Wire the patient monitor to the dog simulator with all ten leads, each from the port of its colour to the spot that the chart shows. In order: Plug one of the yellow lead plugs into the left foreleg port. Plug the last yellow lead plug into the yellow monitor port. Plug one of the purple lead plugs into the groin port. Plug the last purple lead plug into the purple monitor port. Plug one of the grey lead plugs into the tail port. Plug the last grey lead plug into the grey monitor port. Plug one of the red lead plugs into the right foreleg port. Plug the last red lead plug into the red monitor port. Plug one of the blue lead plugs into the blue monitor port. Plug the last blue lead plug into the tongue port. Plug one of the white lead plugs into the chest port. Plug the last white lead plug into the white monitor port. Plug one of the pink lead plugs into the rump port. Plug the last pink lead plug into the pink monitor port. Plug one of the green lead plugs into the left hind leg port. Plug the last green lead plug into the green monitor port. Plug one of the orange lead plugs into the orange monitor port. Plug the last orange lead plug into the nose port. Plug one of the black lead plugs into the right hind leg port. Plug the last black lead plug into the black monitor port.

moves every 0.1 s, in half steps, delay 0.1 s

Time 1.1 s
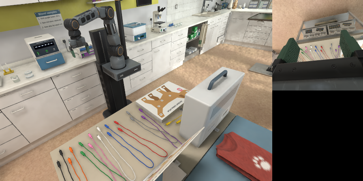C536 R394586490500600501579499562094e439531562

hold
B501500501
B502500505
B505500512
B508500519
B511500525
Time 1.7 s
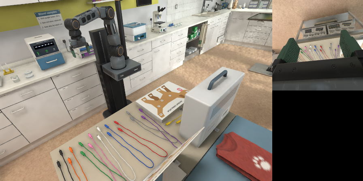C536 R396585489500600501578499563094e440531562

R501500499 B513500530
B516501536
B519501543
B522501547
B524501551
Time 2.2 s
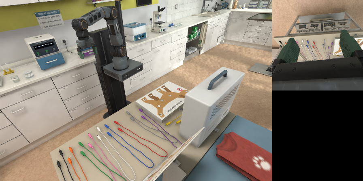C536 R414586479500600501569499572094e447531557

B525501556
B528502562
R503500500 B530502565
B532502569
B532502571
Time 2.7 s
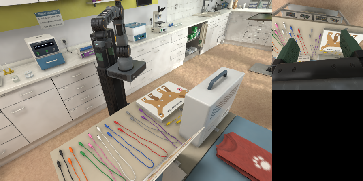C536 R448586466500600501551499586094e463531550

R499498501 B535503576
B536503578
B536503579
B537503580
B538503582
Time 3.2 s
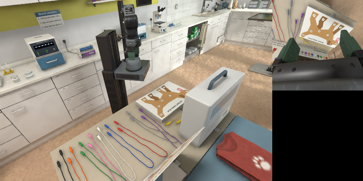C536 R494585462500600501524499597094e485531546

B537503582
B537503583
B538503583
B538503582
B537503580
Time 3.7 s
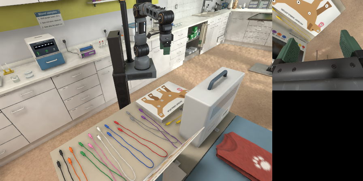C536 R544585473500600501492499600094e509531550

B536503578
B535503576
B533503574
B532503571
B531503566
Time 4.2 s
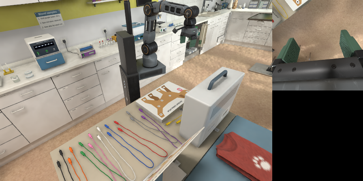C536 R586585498499600500462499593094e529531560

B529503561
B527502557
B525502552
B522502548
B520502545
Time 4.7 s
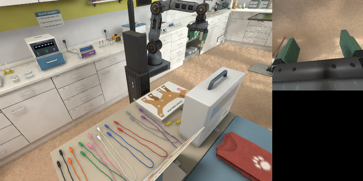C536 R613585526499600500442499581094e542531573

R499500499 B518502540
B515502532
B513501527
B510501521
B507501516
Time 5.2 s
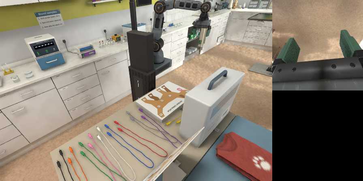C536 R625585545499600500431499572094e549531581

R499500499 B504501510
B500501505
B495501502
B487501501
B478501502
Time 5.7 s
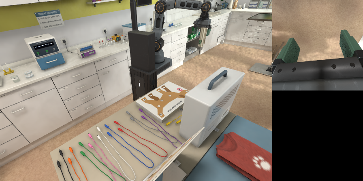C536 R627586548499600500429499570094e550531583

B470501505
B462500506
B455500505
B449500503
B443500501
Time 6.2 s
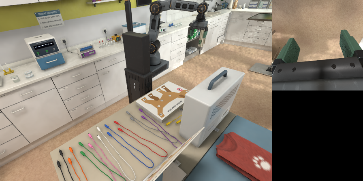C536 R613586534499600500430499572094e537531570

B438499500
B435499499
B433499497
B431499495
B430499495
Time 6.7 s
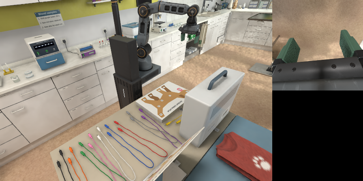C536 R591585511499600500432499573094e513531546

B432499493
R501500501 B433499492
B435499492
B439499492
B444499491
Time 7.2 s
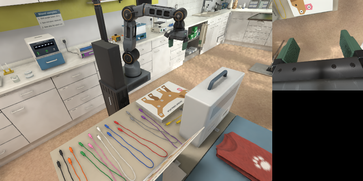C536 R560585481499600500433499575094e485531520

B451499491
B457499492
B464499493
B472499494
B480499495
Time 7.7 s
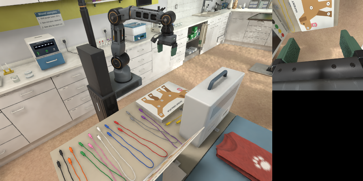C536 R539585461499600500435499576094e466531503

B488499497
hold
hold
hold
hold
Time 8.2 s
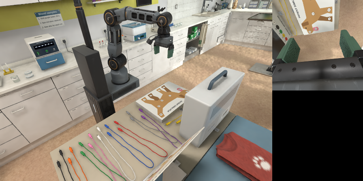C536 R535585457499600500436499577094e461531499

hold
hold
R505526469489500511500 B500500500
R510554438479498524500
R517574413472498532500
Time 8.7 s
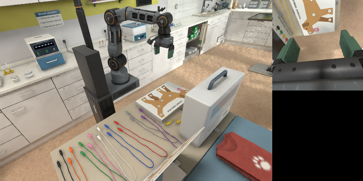C536 R535587454496600497436500577094e463532498

R517584402468498536500
R517584399467498537500
R518586395465496539500
R518586395462496539500
R518584398464498537500
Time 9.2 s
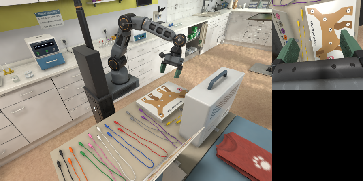C536 R539609429464588470434499575094e487540484

R517572411468498533500
R513558429474496527500
R506534459483498514500
hold
hold
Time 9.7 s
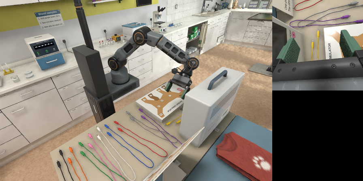C536 R543627408444566449433499574094e505558472

hold
R511526486496498504460
R521554473492498509460
R531586463489498514460
R533602460486498514500
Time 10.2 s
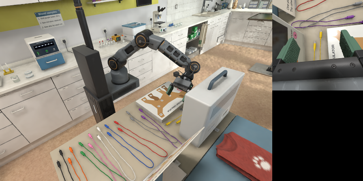C536 R545633405443562447432500573094e509563470

R525596471490496510500
R511572486494496506466
R503540494
hold
hold
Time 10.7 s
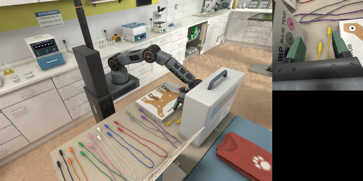C536 R550654398438553441431499572057e518584465

hold
hold
hold
R501514501500500500478
R503528500
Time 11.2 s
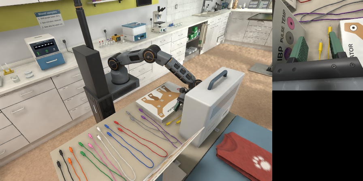C536 R550654398439553441431500572050e518584465

R503538497
R503542497
R501542499
R501538499
R501536499
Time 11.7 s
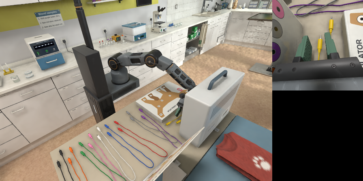C536 R551665398439553441431500572029e520592464

R501534499
R500530500
R500522500499500499472
R499514501
hold
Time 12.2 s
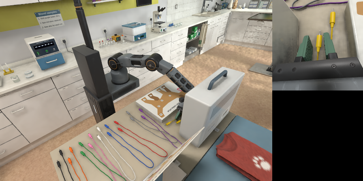C536 R551671398439552441431501572028e521598463

R501514499501500499500
hold
hold
hold
hold
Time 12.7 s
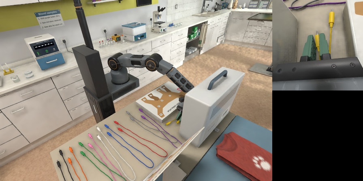C536 R551671398438552441431500572012e521599463

R503490497
R503466497
R500432497501500499500
R497416506504500496500
R492424526515500484500
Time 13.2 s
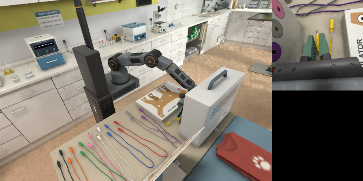C536 R551661398439554442431500572012e520592464

R487438548526500473500
R481462565538500461500
R481486577545500454500
R480496581549500453500
R481496582549500453500
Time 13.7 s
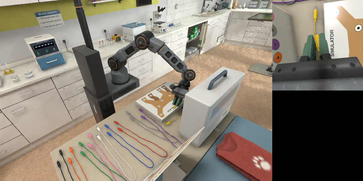C536 R547650413462585463430501572012e508563469

R480494589549500450500
R477494595547500451500
R473490605549500453500
R471486616549500453500
R466484624543500456500
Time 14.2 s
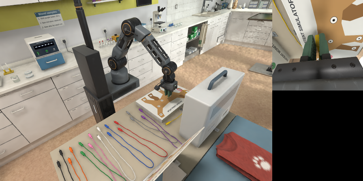C536 R540648440506600506431500572012e489544476

R464484626538500461500
R462490628536500466500
R464500618532498470500
R476528577520498480500
R491552530
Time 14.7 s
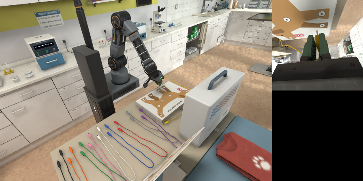C536 R531646473537586535431500572012e474535487

R500552506
R499534501
R499516501
hold
hold
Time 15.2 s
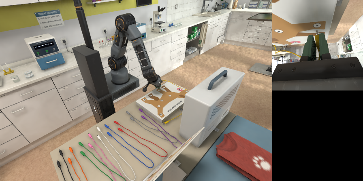C536 R530656474538585536431500572012e480538482

hold
hold
R499506501
R499514501
R499514501
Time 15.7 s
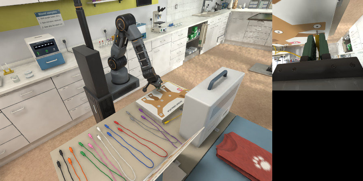C536 R530657475538585537431500572012e480539481

R500510500
R499512499
R500514500
R500508500
R500504500500500500500
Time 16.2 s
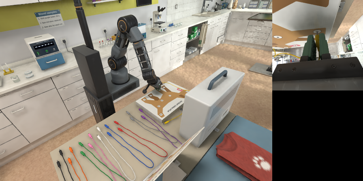C536 R530660475538585537430500572012e483540479

hold
hold
R500514500
R500522500
R500522500
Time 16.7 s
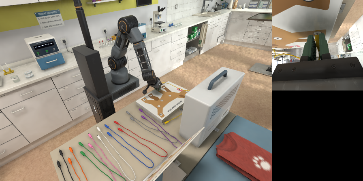C536 R530661475539584537430500572012e484541478

R500522500
hold
hold
R500506500
R500500500
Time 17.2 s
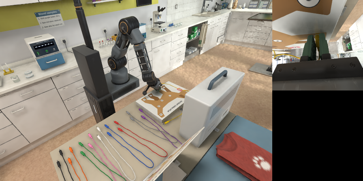C536 R530662475539584538430500572012e485542476

R500498500
hold
hold
R500496500
R501496501
hold
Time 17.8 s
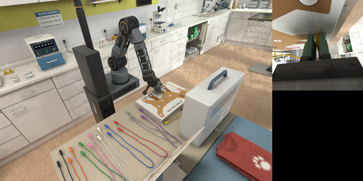C536 R530662475538585537431500572012e485542477

hold
R500498500501500499511
R500502500501500499515
hold
hold
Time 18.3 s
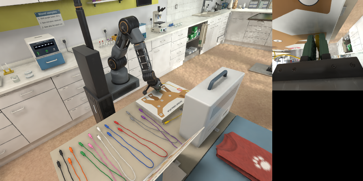C536 R530662475538585537431500572012e485542477

hold
hold
hold
R500496500
R494470494
R487438487
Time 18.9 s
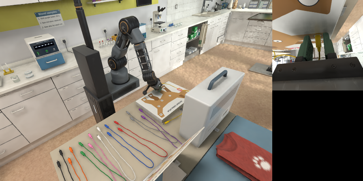C536 R530662475538585537430500572027e485542477

R478414479
R477408469496500504514
R488432435483502520500
R503466400468506536500
R515492378460508544500
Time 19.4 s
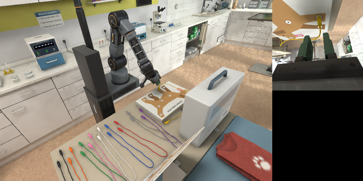C536 R525642466533589532431500572029e469534488

R518506372455508549500
R518512372454508550500
R519512371455508552500
R518510372455506552500
R517508374455506552500
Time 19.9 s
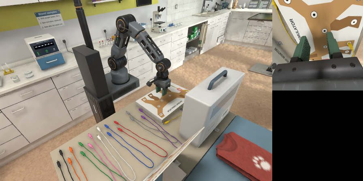C536 R530643432490599493436499577041e483541478

R518508372457508553500
R518514378458508552500
R514534408467504540500
R508550446479502524500
R504536476490500513500
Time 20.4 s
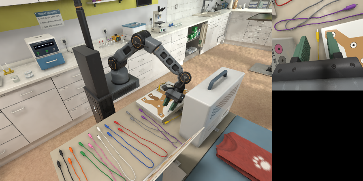C536 R534647400448577463441499581041e504563464

R501516493
hold
R500500500
R503502500499500499475
R511510505500496500500
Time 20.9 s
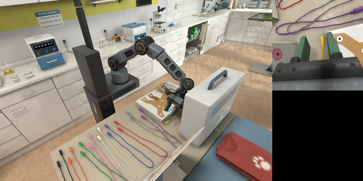C536 R534652397443572460441500581041e507569461

R519518510500492500500
R514526505
R504532501
R500532500
R500530500
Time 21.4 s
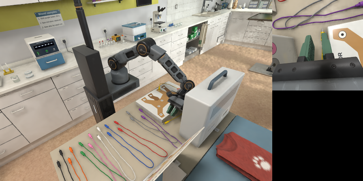C536 R537657398445572457439500579016e509572461

R499532501
R497532503
R496530504
R497526506
R499524504
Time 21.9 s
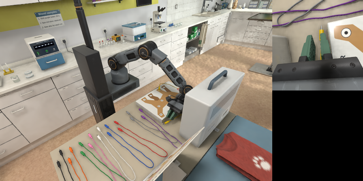C536 R537665399445572457439500579016e511576460

R497522503
R499518501
R500514500500500500485
R500508500
hold
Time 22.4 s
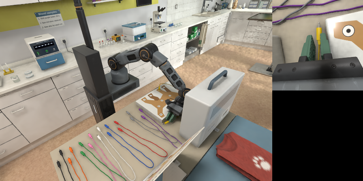C536 R536671400445572457439500579016e512580459

hold
hold
hold
R500500500
R506498494500498500500
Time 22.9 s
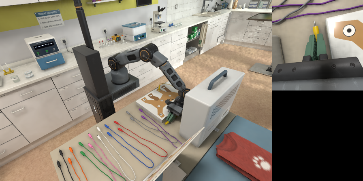C536 R536672400445572457439500579005e512580459

R511498486500494500500
R517498477500490500500
R521500476500490500500
R522500474500490500500
R519500477500490500500
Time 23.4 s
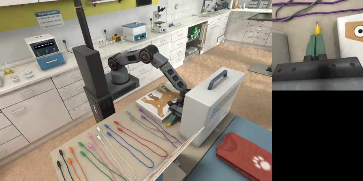C536 R539671395448572454434500575001e513582458

R510500487
R504500496
hold
hold
hold
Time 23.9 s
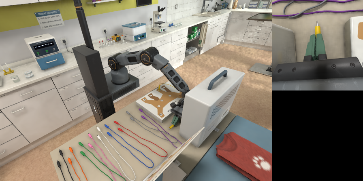C536 R542671392450572452431500572001e513585457

hold
hold
R500500500500500500521
hold
hold
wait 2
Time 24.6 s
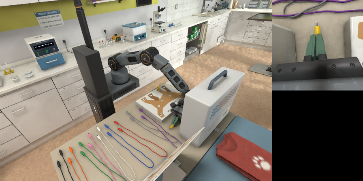C536 R542671392450572452431500572005e513585457

hold
hold
hold
R497498500497500503500
R491496494489500511500
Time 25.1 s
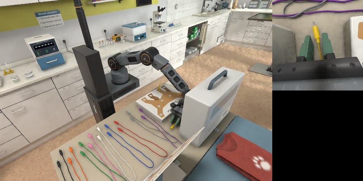C536 R542671392450572452431500572022e513585457

R487496490480500520500
R486498489478500523500
R487500490480500520500
R493504493489500511500
R499506499496500504478
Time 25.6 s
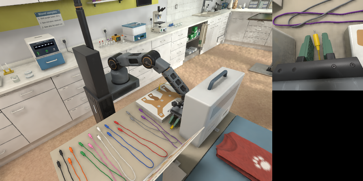C536 R539671390439554442431500572022e516590458

hold
hold
hold
hold
hold
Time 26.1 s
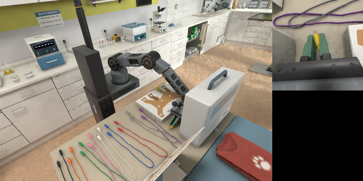C536 R539671390438552441431500572012e516592458

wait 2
R499478499
R500448500
R501422501501498499500
R504414504500496500500
R517408517500486500500
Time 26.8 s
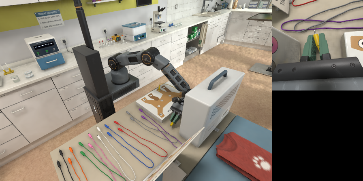C536 R539664390439553441431500572011e514584459

R534402533500472500500
R553404552500456500500
R569410564500442500500
R575420570499436501500
R576430574500436500500
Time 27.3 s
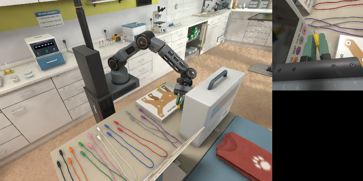C536 R551635400462553424411500545011e508561473

R579446577500434500500
R580466578500434500500
R582488579500434500500
R582506579500434500500
R580522581500434500500
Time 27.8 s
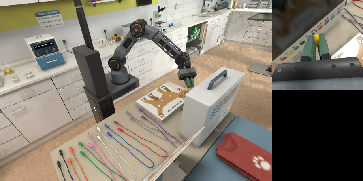C536 R572623422514553416401500484011e500548487

R577538575501436499500
R564564554501450499500
R551590528500466500500
R538590498500482500500
R527578478
